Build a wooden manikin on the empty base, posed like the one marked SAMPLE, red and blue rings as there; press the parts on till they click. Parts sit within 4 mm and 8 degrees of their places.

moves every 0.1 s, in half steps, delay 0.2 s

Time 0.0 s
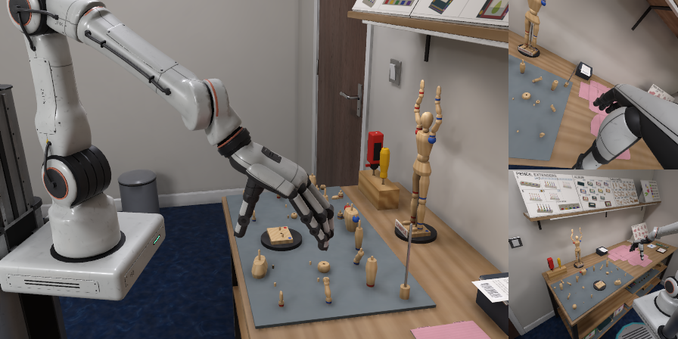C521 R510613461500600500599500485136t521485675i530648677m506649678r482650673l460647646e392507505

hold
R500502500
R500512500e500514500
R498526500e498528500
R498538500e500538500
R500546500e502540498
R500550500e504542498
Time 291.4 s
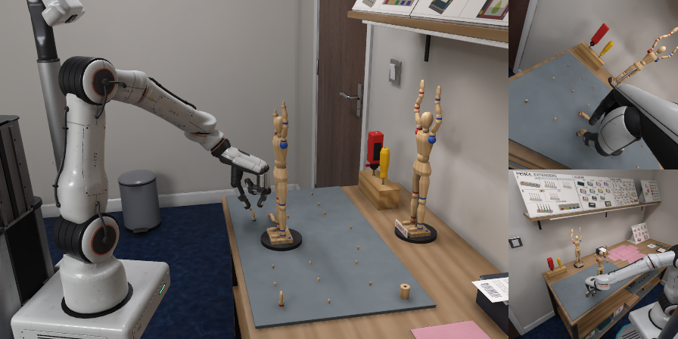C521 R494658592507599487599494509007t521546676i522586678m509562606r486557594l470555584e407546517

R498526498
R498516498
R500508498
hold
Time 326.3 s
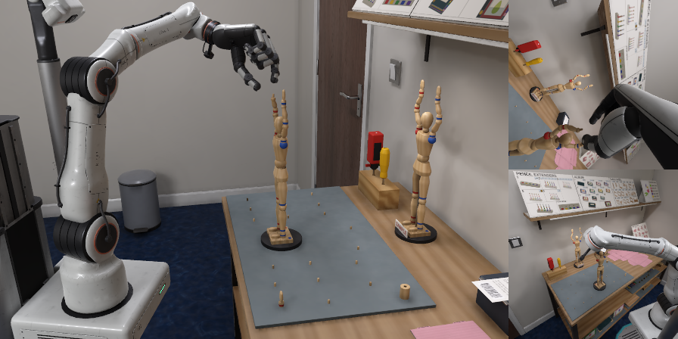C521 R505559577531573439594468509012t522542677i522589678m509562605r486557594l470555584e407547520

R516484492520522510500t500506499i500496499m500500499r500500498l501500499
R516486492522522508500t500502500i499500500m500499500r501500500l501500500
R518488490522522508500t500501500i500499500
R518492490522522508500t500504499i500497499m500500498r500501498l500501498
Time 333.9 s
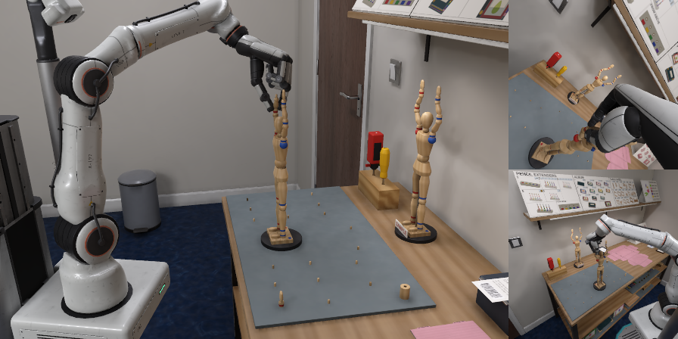C521 R512577575509596475600492505000t521553676i523578677m509564590r485561580l469560572e406545511

hold
R502516496
R500508496
R500502496
R500498496
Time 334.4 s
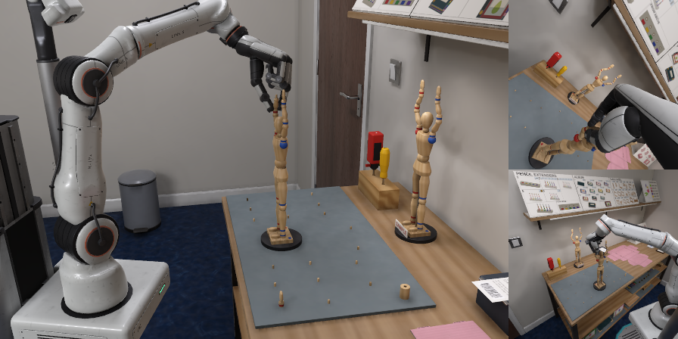C521 R512576575509596475600492505000t521553676i523578677m509564590r485561580l469560572e406546511

R500496498
hold
hold
hold
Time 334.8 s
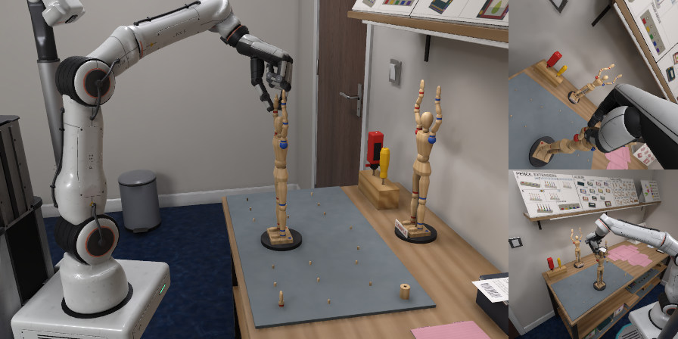C521 R512576575508596474600493505000t521553676i523578677m509564590r485561580l469560572e406546512

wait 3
R500496498
hold
hold
Rt502516495i503486495
Rt501505498i501495498
Rt500499500i500501500
R498498498t500499500i499501500
Rt500499500i499502500
Rt500498500i499502500
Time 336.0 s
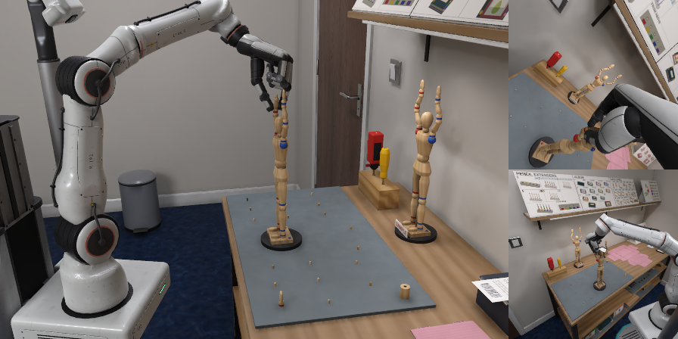C521 R512576575509596475600493505000t521550676i523579678m509564590r485561580l469560572e406546512

Rt500496500i499505500m500499502r500499502l500499502
Rt500496500i499506500m500501505r500500505l500500504
Rm500500507r500499506l501498505
Rt501499500m500496508r500499504l502497508
Rm499497507r501496506
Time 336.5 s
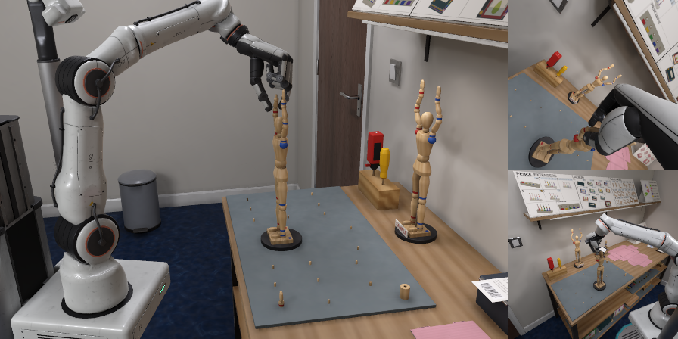C521 R512576575509596474600493505006t521546676i522584678m510563592r485560582l468559574e406546512

Ri500501500m499500507r500498506l501498504
Rr500498504l500500503
Rm500501503r500500503l500500502
Rm500500502
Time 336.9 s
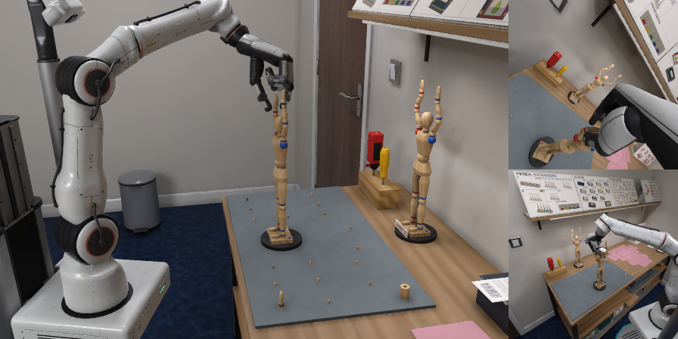C521 R512576575509596474600493505007t521546676i522587678m509561602r486557590l470556582e406546512

hold
hold
Rr500500501
Rl501500500
hold
Rm499500500
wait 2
R498488498
R498474498i501500500
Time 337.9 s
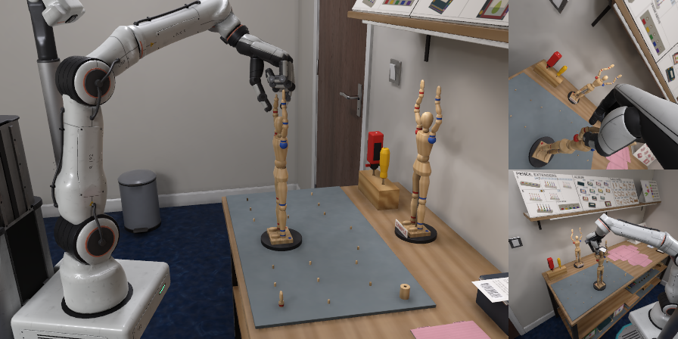C521 R512576575508596474600493505008t521545676i522588678m508561605r486557594l470556585e406546512

R500458496
R500448496t500501500i501499500
R498448496t500504499i500497499m499500499r500500499
R498454490t500501500i500500501m499500500r499500500
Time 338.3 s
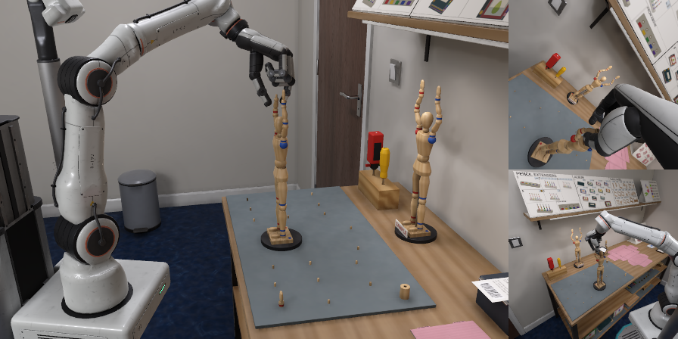C521 R512571575509596475600492505008t521545676i523587678m508561605r486557594l470556585e407546513

R500454474502500502500t500504499i500497499m500500499r500500499l500500499
R498452454506498502500t501512497i502489497m500500496r500501496l500500497
R497454428508498500500t500498501i500501500m499500501r500501500l500500501
R497462408506500500500r500500502
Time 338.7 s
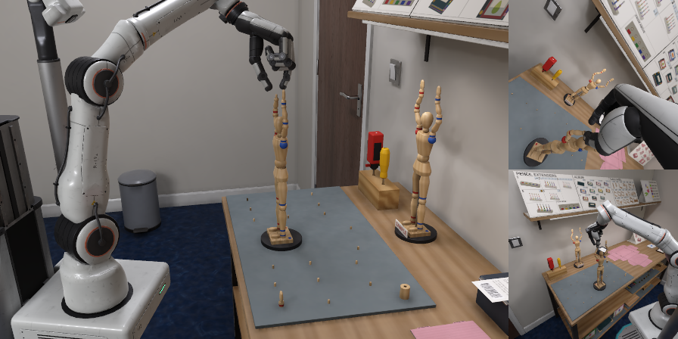C521 R512560573508597475600493505004t522548676i524586678m507561605r486557593l470556584e410547515

R497480400506500500500i499507502l501500502
R497496396508500500500
R495512396508500500500i500501501
R495528398508500502500
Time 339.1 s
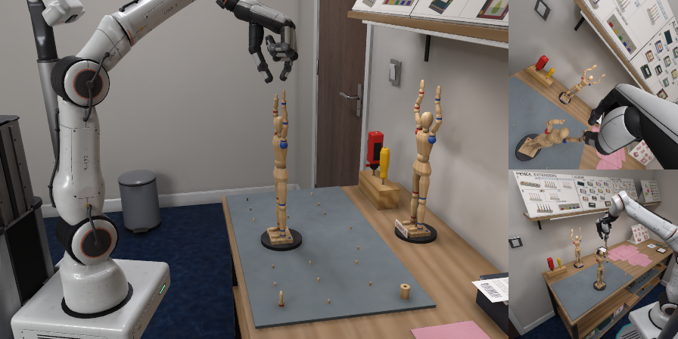C521 R512553555508598481600493506005t522547677i524585678m507562606r486557594l470556585e403545507

R497542402508500500500i501500500
R497552406508500500500
R497558414508500500500
R499566418508500500500i500501500
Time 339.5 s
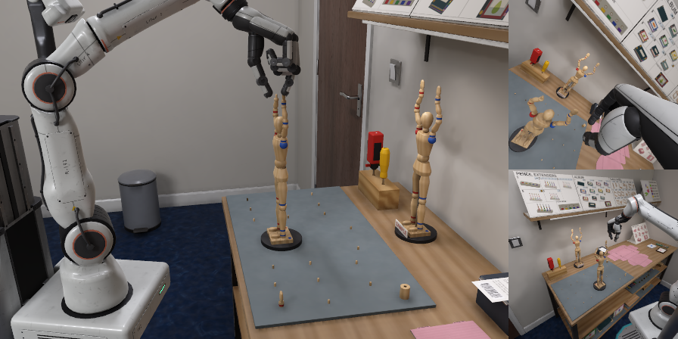C521 R511559533506599488600494506006t522546677i525586679m507562606r486557594l470556585e390545499

R497574422508500500500
R497578426508500500500
R499582432506500500500
R499584438506500500500
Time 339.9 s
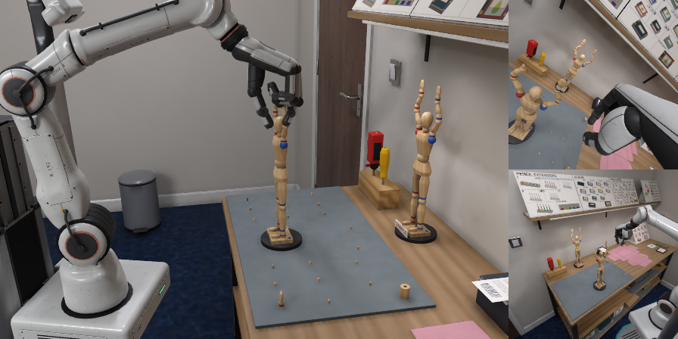C521 R511574515505600496600495507006t522546677i525586678m507562606r486557594l470556585e378547500

R498588442506500502500
R498590444506500502500
R500592448506500500500
R500594452506500500500
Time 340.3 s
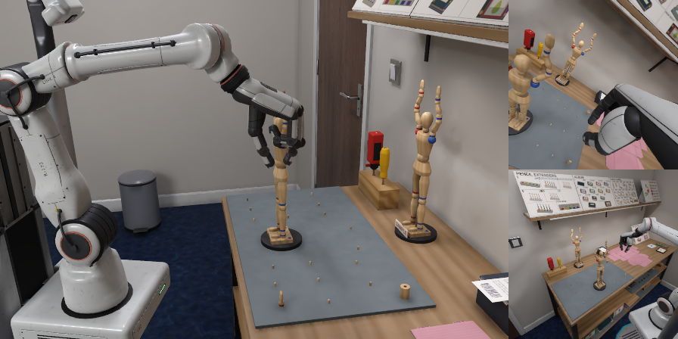C521 R511593502504600502600495507006t522546677i525586678m507562606r486557594l470556585e374548505

R498598456506500500500
R498596460506500500500
R498600464504500500500
R500600470504500500500
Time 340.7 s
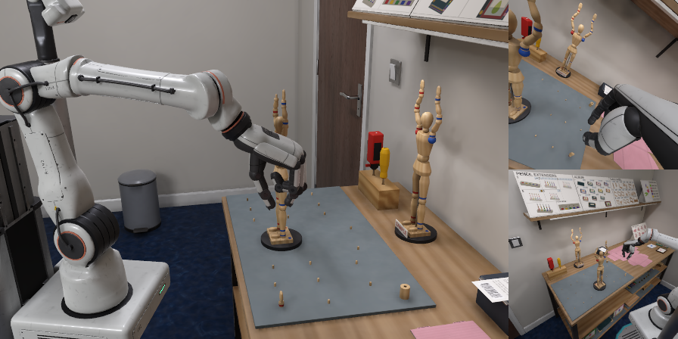C521 R511614492504600508600496508006t522546677i525586678m507562606r486557594l470556585e377547508

R500598476504502502500
R500590480502502500500
R498582484502500500500
R498568490502500500500
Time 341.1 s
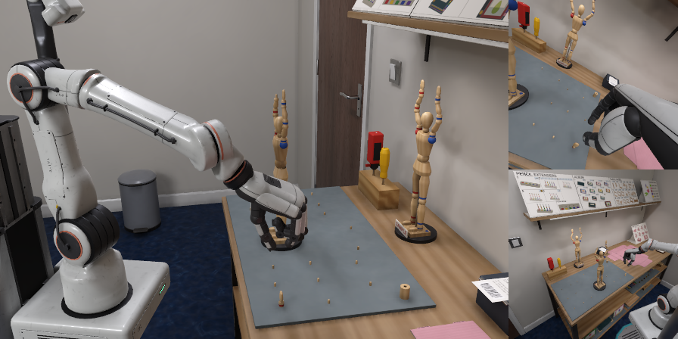C521 R510636485503599512600496508006t522546677i525586678m507562606r486557594l470556585e384546508

R500556496
R500544498500500500500
R500530498
R498520500
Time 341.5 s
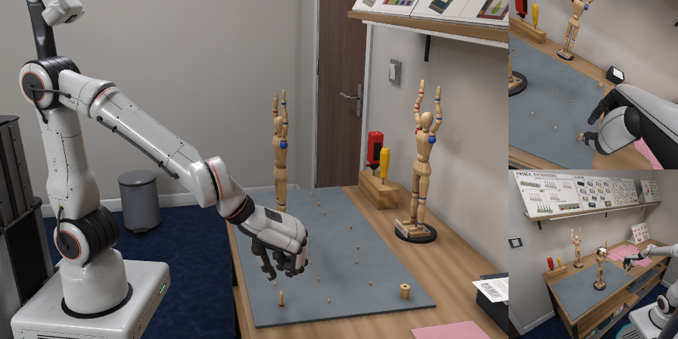C521 R510652483502599514600497508006t522546677i525586678m507562606r486557594l470556585e392545505

R498508500500500498500
hold
hold
hold
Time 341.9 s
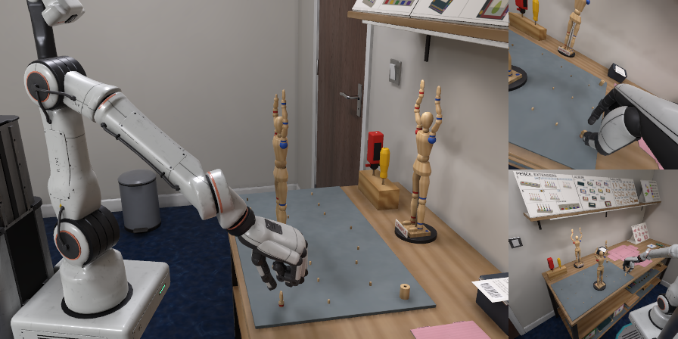C521 R510657483502599514600497508006t522546677i525586678m507562606r486557594l470556585e394545504

hold
hold
R500500502
hold
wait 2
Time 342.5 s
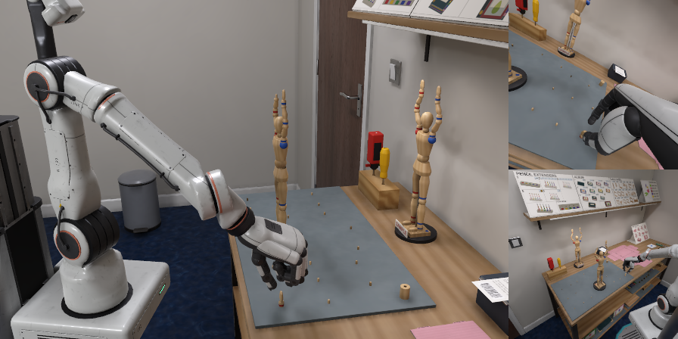C521 R510657483503599514600496508006t522546677i525586678m507562606r486557594l470556585e394545504

R500504500
R500512500
R500520502
R500524500
R500528500
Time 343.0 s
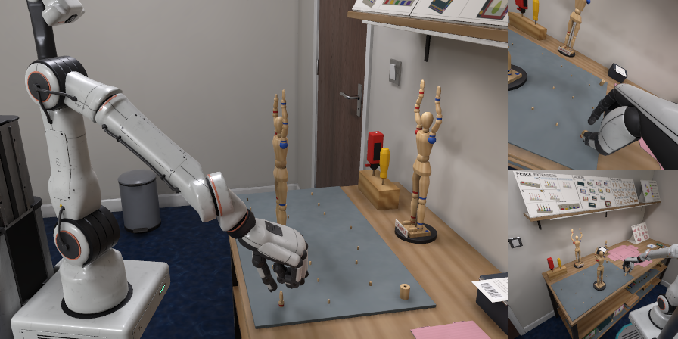C521 R511658483502599514600496508006t522546677i525586678m507562606r486557594l470556585e395545503

R498528500
R498524500
R498518500
R500512500
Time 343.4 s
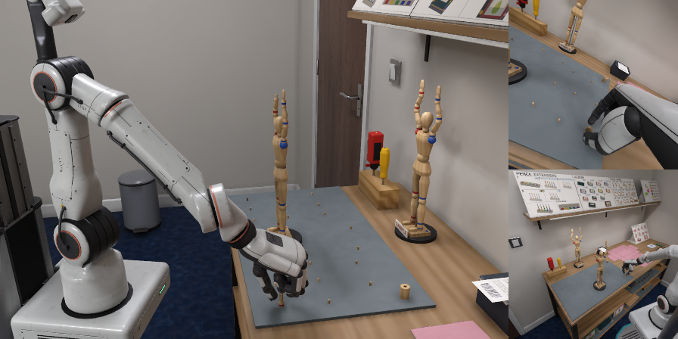C521 R511665483502599514600497508006t522546677i525586678m507562606r486557594l470556585e398545502

R500506500i499501500
hold
R498500500
Rt500504500i499498500
